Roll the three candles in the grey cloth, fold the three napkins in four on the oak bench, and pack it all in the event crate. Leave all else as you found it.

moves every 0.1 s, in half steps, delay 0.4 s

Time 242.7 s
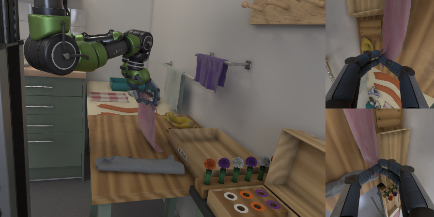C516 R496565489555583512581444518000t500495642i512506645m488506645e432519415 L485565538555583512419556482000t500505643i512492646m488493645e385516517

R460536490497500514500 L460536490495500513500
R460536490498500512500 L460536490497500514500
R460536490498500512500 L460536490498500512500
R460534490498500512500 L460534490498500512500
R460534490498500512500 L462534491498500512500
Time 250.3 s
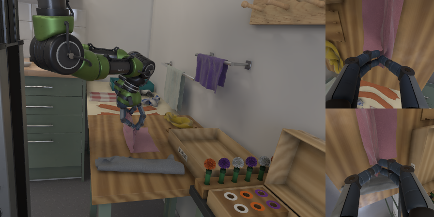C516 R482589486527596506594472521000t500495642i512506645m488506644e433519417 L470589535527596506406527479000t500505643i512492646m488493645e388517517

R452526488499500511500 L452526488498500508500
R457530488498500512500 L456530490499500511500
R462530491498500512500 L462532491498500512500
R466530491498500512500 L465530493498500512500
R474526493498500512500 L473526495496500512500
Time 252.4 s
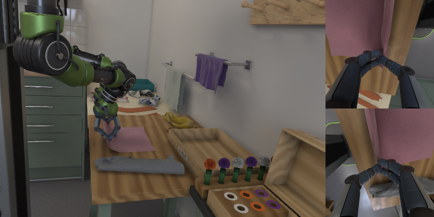C516 R458600481513599503597487523000t500495642i512506645m488506645e429519410 L447600529513599503403513477000t500505643i512492646m488493645e377514515

R510504503 L504504502500498500500
R512492502501500498500 L509492500501498498500
R516482504502500496500 L514480503
R520474504 L520474504500500496500
R522474505501500494500 L522472505501500494500
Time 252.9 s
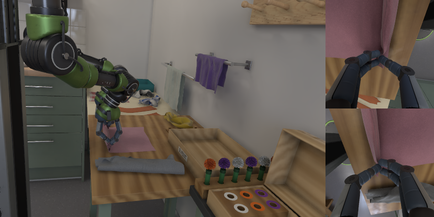C516 R460605482510599502596490525000t500495642i512506645m488506645e431519414 L447605530511599503404511475000t500505643i512492646m488493645e380515515

R527476505502500492500 L527476505502500492500
R528480506500500491500 L528480506502500492500
R531484505502500492500 L533484506502500492500
R533486506502500492500 L535488507502500492500
R535492507 L535492507
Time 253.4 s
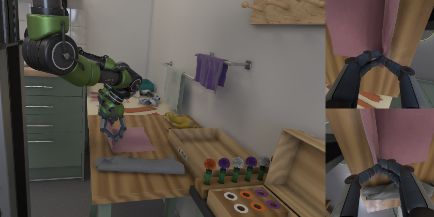C516 R464601483513599503596487525000t500495642i512506645m488506645e431519415 L451601531514599503404514475000t500505643i512492646m488493645e381515515

R536498508 L535498507
R536506508498500504500 L535504507498500504500
R536510508499500506500 L536510508499500506500
R535512507498500508500 L535512507498500508500
R533514506498500508500 L533514506498500508500
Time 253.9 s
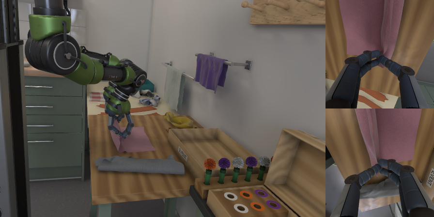C516 R472598484518598504595482525000t500495642i512506645m488506645e432519416 L459598532519598504405519475000t500505643i512492646m488493645e384516516

R528516506498500508500 L531516505498500508500
R527518505498500508500 L528518506498500508500
R522520505498500508500 L525520504498500508500
R521522502498500508500 L520522504498500508500
R517520502498500508500 L517520502498500508500
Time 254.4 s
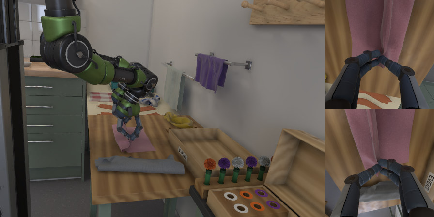C516 R480600486513599503596487525000t500495642i512506645m488506645e438518423 L467600534514599503404514475000t500505643i512492646m488493645e394518518

R514518503499500506500 L512518502498500508500
R509516500499500506500 L509516500499500506500
R506514501 L506512501500500504500
R503510499498500504500 L503510499
R500506500 L502506501499500502500
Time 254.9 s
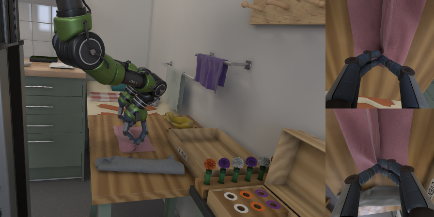C516 R484605487506600501596494526000t500495642i512506645m488506645e445516430 L472605535507600502404508474000t500505643i512492646m488493645e405519521

hold
hold
hold
hold
R501496498 L501496498
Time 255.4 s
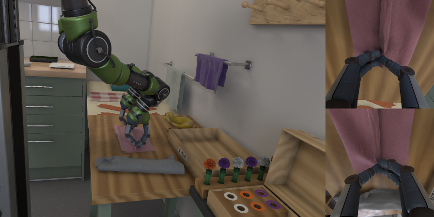C516 R486608488504600500597497526000t500495642i512506645m488506645e448515434 L473608536504600501403504474000t500505643i512492646m488493645e409519522

R503492499503500499500 L503492499
R507488499 L505486498
R509486500 L507484499503500499500
R511486501501500498500 L509484500
R512488502 L511488501
R512496502 L512494502
R512502502499500502500 L512502502499500502500
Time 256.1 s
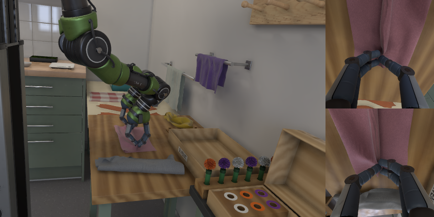C516 R486607488504600501597496526000t500495642i512506645m488506645e448515433 L474607536504600501403504474000t500505643i512492646m488493645e410519522

R509508500 L509506500498500504500
R502508501500500504500 L503510499
R492510498 L495510497
R488510496 L488510496499500502500
R487510495499500502500 L484510496
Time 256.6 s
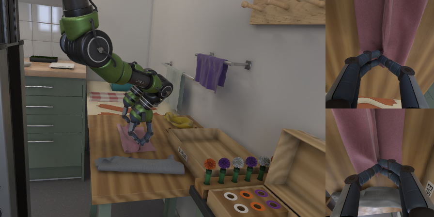C516 R489605488504600501597496526000t500495642i512506645m488506645e450514434 L476605536504600502403504474000t500505643i512492646m488493645e412519522

R484510496 L484510496501500503500
R486508497 L486508497
R488508496 L488506496
R493504496 L492504498499500502500
R493502496 L495502497
